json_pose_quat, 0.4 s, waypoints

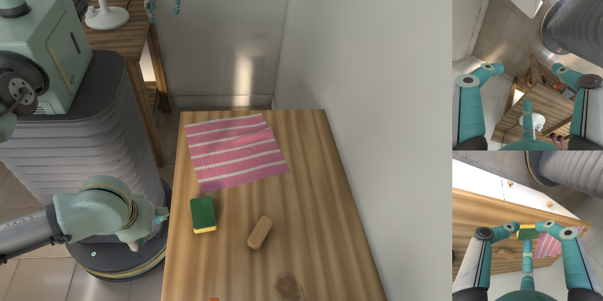R 328 -403 955, 6 32 -94, 16 93 33, 31, tips 0 -24 147, 20 12 147, -20 12 147. L 298 321 1095, 0 0 -100, -42 -91 0, 89, tips 0 53 147, 45 -26 147, -46 -27 147. Camera 503 -720 1602, 1 63 -77, 100 -2 0
{"right": {"position": [0.328, -0.403, 0.955], "rotation": [0.018, 0.082, 0.983, 0.165], "gripper": 0.031, "thumb": [0.000, -0.024, 0.147], "index": [0.020, 0.012, 0.147], "middle": [-0.020, 0.012, 0.147]}, "left": {"position": [0.298, 0.321, 1.095], "rotation": [0.000, 0.977, -0.214, 0.001], "gripper": 0.089, "thumb": [0.000, 0.053, 0.147], "index": [0.045, -0.026, 0.147], "middle": [-0.046, -0.027, 0.147]}}

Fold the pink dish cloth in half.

{"right": {"position": [0.357, -0.261, 0.916], "rotation": [-0.001, -0.133, 0.963, 0.235], "index": [0.021, 0.012, 0.147], "middle": [-0.021, 0.012, 0.147]}, "left": {"position": [0.299, 0.321, 1.095], "gripper": 0.090, "index": [0.045, -0.027, 0.147], "middle": [-0.046, -0.026, 0.147]}}
